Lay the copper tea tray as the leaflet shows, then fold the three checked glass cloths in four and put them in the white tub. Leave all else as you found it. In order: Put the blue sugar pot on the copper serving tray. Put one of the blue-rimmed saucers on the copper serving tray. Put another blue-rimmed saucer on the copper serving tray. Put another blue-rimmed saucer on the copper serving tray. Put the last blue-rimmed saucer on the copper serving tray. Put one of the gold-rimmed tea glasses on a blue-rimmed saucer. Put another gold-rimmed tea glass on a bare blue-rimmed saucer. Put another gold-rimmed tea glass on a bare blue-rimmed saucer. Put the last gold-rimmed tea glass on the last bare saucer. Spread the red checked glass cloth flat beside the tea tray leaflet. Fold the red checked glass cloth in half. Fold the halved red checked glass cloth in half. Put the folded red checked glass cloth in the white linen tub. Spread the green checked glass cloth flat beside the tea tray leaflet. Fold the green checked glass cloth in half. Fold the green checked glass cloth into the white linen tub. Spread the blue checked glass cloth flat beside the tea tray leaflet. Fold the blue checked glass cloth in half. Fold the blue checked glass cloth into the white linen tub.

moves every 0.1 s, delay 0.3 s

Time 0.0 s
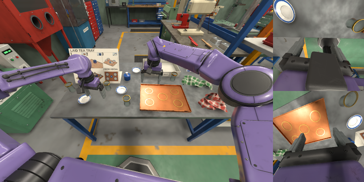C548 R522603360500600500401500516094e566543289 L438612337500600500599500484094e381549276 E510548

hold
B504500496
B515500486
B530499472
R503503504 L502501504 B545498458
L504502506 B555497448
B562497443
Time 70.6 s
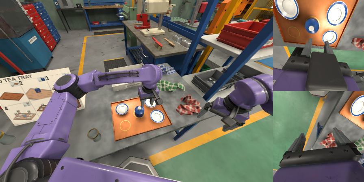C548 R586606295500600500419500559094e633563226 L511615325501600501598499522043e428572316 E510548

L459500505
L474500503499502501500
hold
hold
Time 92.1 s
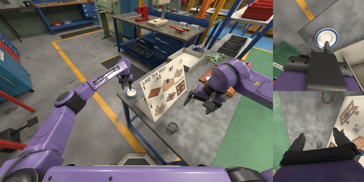C550 R574606308500600500411500545094e632562248 L480638368500600500600500498043e425590305 E500550

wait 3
L499500500
hold
hold
L500504500
L500508500
L500514500
L499519500e501513497
L499522500e501513497
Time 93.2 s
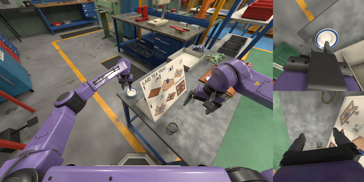C550 R574606308500600500411500545094e632562248 L480638368500600500600500498043e425591305 E500550

L499522499e501513497
L500518500
L500515499
L500511500
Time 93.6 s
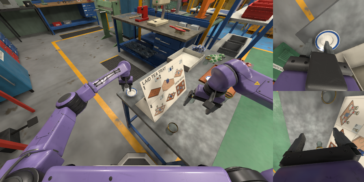C550 R574606308500600500411500545094e632562248 L480643368500600500600500498043e425593305 E500550

L500508500
hold
hold
hold
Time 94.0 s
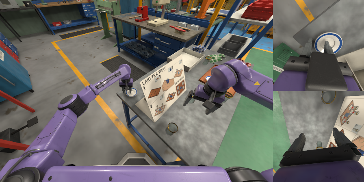C550 R574606308500600500411500545094e632562248 L480648368500600500600500498043e426596304 E500550

hold
L500500500500500499497
hold
L500500500500500500497
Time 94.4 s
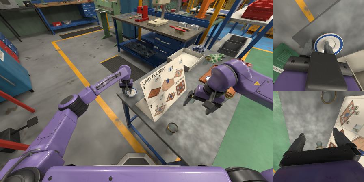C550 R574606308500600500411500545094e632562248 L480649368500600500600500498043e426596304 E500550

hold
L500500500500500500497
hold
L500500500500500500497
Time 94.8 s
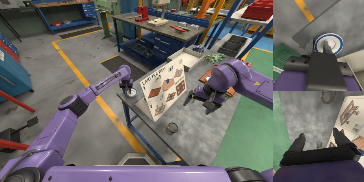C550 R574606308500600500411500545094e632562248 L480649368500600500600500498037e426596304 E500550

hold
L499500499500500500497
hold
L500499500500500500497
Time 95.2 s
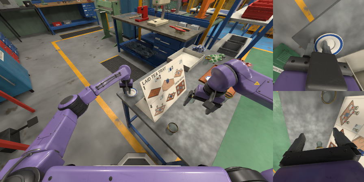C550 R574606308500600500411500545094e632562248 L480649368500600500600500498031e426596304 E500550

L500500500
L500500500500500500497
L500500500
L500500500500500500497
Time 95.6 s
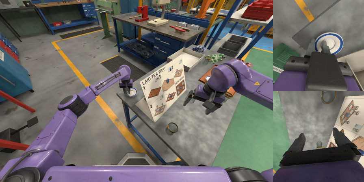C550 R574606308500600500411500545094e632562248 L480649368500600500600500498026e426596304 E500550

hold
L500500500500500500497
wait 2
L499497500
L499492500
L498485499
L498477498e495492501
L496472497500500500497e493490501
L493468495e490489501
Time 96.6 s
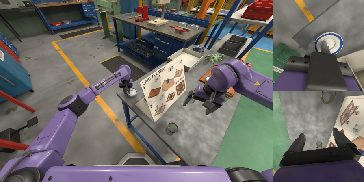C550 R574606308500600500411500545094e632562248 L480649368500600500600500498025e425596304 E500550

L485469490e480488498
L476470485e469488494
L465472478e458490489
L458474473500500500497e451491484
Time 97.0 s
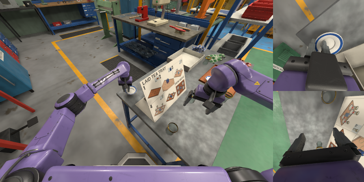C550 R574606308500600500411500545094e632562248 L479641367500600500600500498025e423593304 E500550

L452475470e448490480
L451476469e449490477
L450477468
L449478467
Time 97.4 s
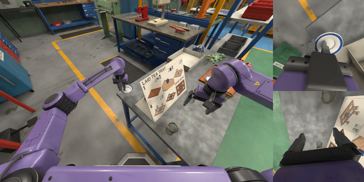C550 R574606308500600500411500545094e632562248 L471633362500600501600500498025e413590302 E500550

L448481466
L448485465e455492463
L448489465
L448491465
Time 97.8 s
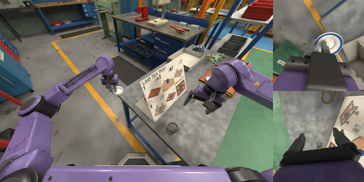C550 R574606308500600500411500545094e632562248 L456626353500600501600500498025e397587294 E500550

L447493464
L447493464
L447494463e467492448
L447494464e471492447
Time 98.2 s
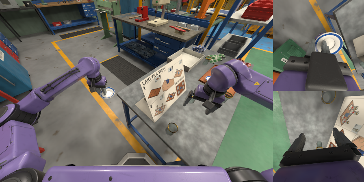C550 R574606308500600500411500545094e632562248 L441622342500600501600500498025e384585282 E500550

L449494465
L452494467
L461495473
L470496480
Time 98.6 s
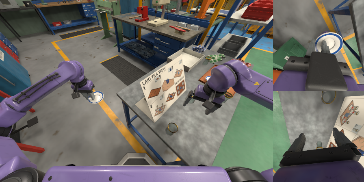C550 R574606308500600500411500545094e632562248 L425620332500600501600500498025e374582267 E500550

L482498488
hold
hold
hold
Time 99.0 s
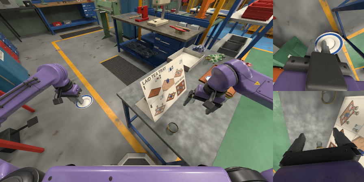C550 R575606308500600500411500545094e632562248 L413618323500600501600500498025e368578253 E500550

hold
hold
B496500502
B489500506
B480500510
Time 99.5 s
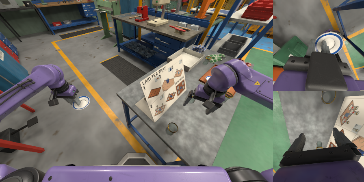C550 R574606308500600500411500545094e632562248 L410618321500600501600500498025e368578250 E500550

L500498497500500500500 B471500513
B463499517
B456499521
L499499498 B450499524
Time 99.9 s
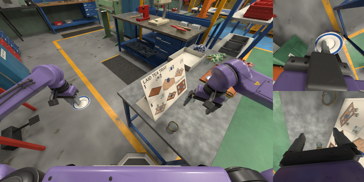C551 R574606308500600500411500545094e632562247 L410618321500600500600500498025e367578249 E500550

B443499524
B437498528
B433498531
R499499499 B429498532
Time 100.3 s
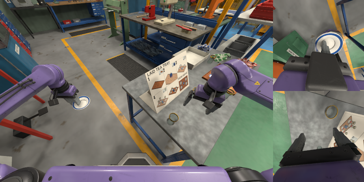C550 R575606308500600500411500545094e632562248 L410618321500600500600500498025e368578250 E500550

B426498532
B424498534
B423497535
B423497535
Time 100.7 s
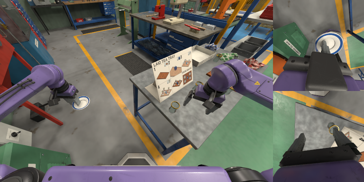C550 R575606308500600500411500545094e632562248 L410618321500600500600500498025e368578250 E500550

B424497534
B427498532
B430498531
B434498530
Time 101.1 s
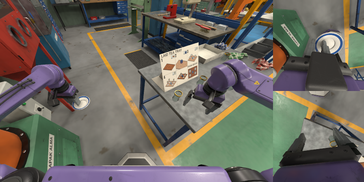C550 R574606309500600500411500545094e632562249 L410618321500600500600500498025e368578250 E500550

B438498528
B443498525
B450499522
L501500501 B457499519
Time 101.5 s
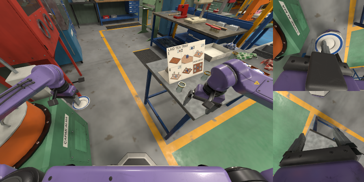C550 R574606309500600500411500545094e632562249 L410618321500600500600500498025e368578251 E500550

R502501501 B465499515
B473499512
B481499508
L501500502 B489499504
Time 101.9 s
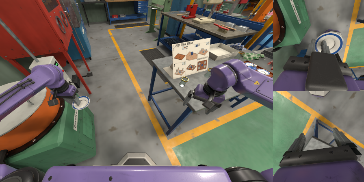C550 R574605309500600500411500545094e632562249 L410618322500600500600500498025e368578251 E500550

B496500500
B500500493
B501500486
R500500500 B501500476
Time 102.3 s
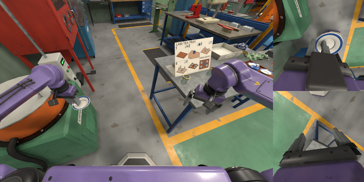C550 R575606309500600500411500545094e632562249 L410618321500600500600500498025e368578251 E500550

B500500467
L501499500 B500500459
R501500499 B500500451
L501500501 B500500443
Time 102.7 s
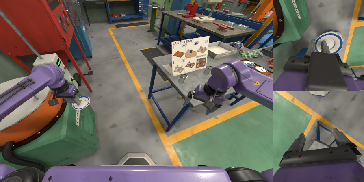C550 R575606308500600500411500545094e632562248 L410618321500600500600500498025e368578250 E500550

B500500436
R501500499 B500500431
B500500426
L501500500 B500499421
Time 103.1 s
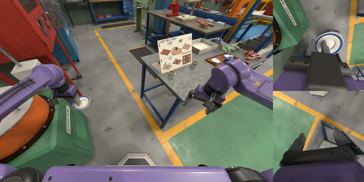C550 R575606308500600500411500545094e632562248 L411618322500600500600500498025e368578251 E500550

B500499417
L501500500500501500500 B500499414
R501500499 L501499500 B499499412
B499499410
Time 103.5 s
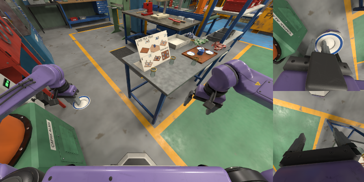C550 R575606308500600500411500545094e632562248 L411618322500600500600500498025e368578251 E500550

B499499410
B500499411
B500499413
B500499415
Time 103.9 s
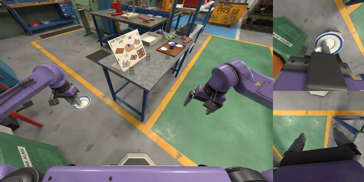C550 R575606308500600500411500545094e632563248 L411618322500600500600500497025e368578251 E500550

B499499418
B499499422
B499499427
B500499433
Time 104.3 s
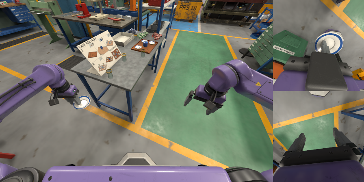C550 R575606308500600500411500545094e632563248 L411618322500600500600500497025e368578251 E500550

R499500501 L499500500 B500499440
B500499447
B499499454
L499500499 B499499462
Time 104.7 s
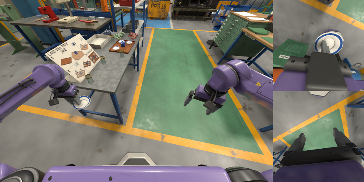C550 R575606308500600500411500545094e632563248 L411618322500600500600500497025e368578251 E500550

B499499470
L499500499 B500499478
R499500501 B500499487
L499500499500499500500
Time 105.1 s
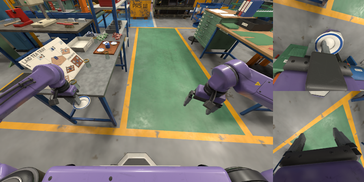C550 R575606308500600500411500545094e632563248 L411618322500600500600500497025e368578251 E500550

B504499500
B512499501
B521499502
B528499507
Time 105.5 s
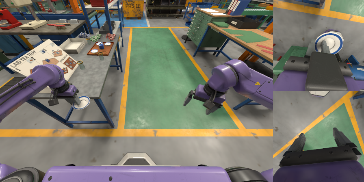C550 R575606308500600500411500545094e632562248 L410618321500600500600500497025e367578251 E500550

R500501503 B536500510
B543500511
B549501511
B554501510
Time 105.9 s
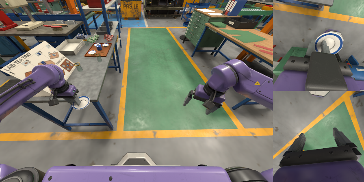C550 R574606308500600500411500545094e632562248 L410618321500600500600500498025e367578251 E500550

B560501509
B565502507
B570502506
B573502505
